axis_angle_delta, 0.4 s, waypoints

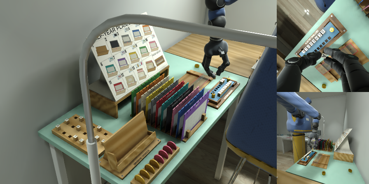R 503 -427 122, -7 -11 -99, 67 73 -12, 6, tips 0 -15 176, 15 12 177, -15 14 178. Base. Camera -74 765 856, 56 -61 -56, -74 -67 0

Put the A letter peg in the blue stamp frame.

position: -1.2 -4.8 -4.1; rotation: -0.04 0.01 -1.00 19.8; gripper: 0.0; thumb: 0.0 0.2 -0.1; index: 0.0 -0.1 -0.1; middle: 0.0 -0.4 -0.1
base: 0.0 0.0 0.0
